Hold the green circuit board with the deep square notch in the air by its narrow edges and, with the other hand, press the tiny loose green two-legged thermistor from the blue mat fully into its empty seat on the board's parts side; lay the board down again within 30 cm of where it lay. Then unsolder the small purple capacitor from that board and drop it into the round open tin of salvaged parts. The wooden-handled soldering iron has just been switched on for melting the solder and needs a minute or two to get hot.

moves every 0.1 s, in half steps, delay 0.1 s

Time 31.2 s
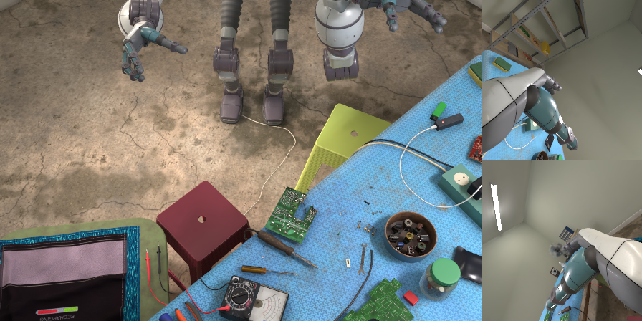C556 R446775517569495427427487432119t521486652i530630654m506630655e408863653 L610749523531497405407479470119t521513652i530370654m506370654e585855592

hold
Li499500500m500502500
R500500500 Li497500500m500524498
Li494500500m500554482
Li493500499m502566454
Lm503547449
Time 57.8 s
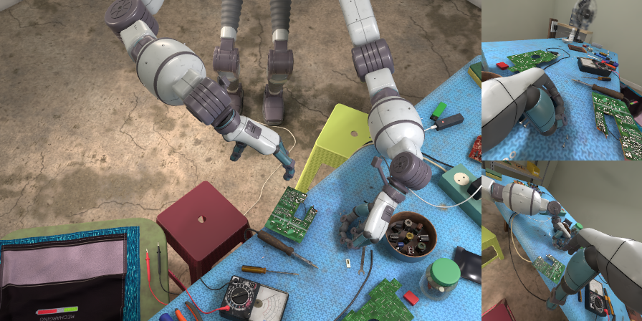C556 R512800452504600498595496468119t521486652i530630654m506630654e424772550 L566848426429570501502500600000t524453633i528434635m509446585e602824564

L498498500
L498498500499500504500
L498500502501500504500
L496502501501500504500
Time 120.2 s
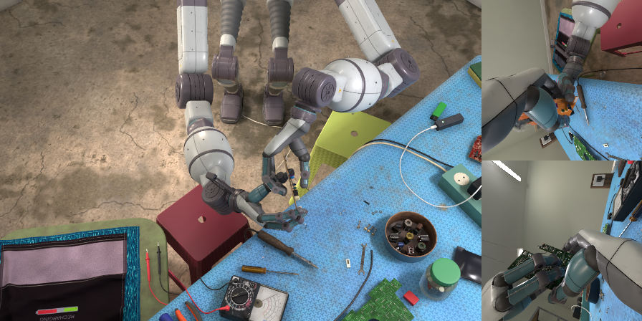C556 R533811437583447517515492401099t521497653i530620655m505611655e461859564 L531807441527564428596478516034t521469653i529415654m506415654e615818546

L497492506498500500500
L494484511494502499500
L493478517492502499500
L492472521492502499500
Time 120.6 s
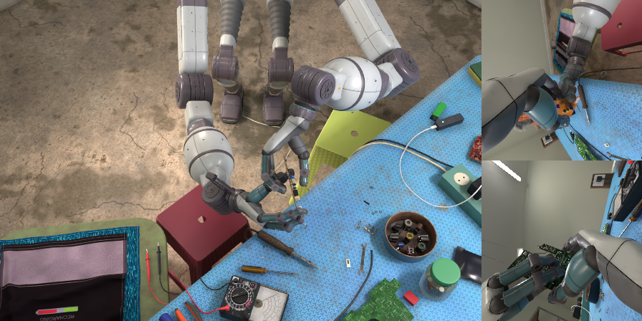C556 R533811437583447517515492401099t521497653i530620655m505611655e461859564 L530805443527562426596478516034t521469653i529415654m506415654e615818546

L489468527490502498500
L489468527490502498500
L492472521490502498500
L493478515492502499500
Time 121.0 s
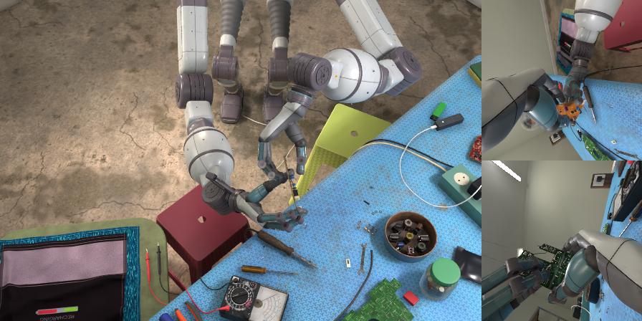C556 R533811437583447517515491401099t521497653i530620655m505611655e461859564 L528797448526555421596478516034t521469653i529415654m506415654e617817546

L494484511
L497490508498500500500
L497494504498500500500
hold
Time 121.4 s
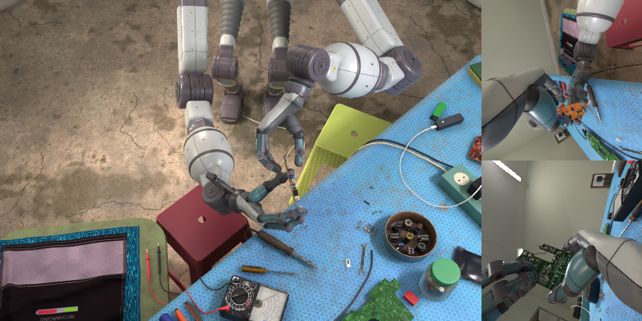C556 R533811437583447517515492401099t521497653i530620655m505611655e461859564 L527795450526553420596478517034t521469653i529415654m506415654e617816546

hold
hold
L498500500492502501500t500497500i500503500m500503500
L496498499483504503500t500496500i500504500m500505500
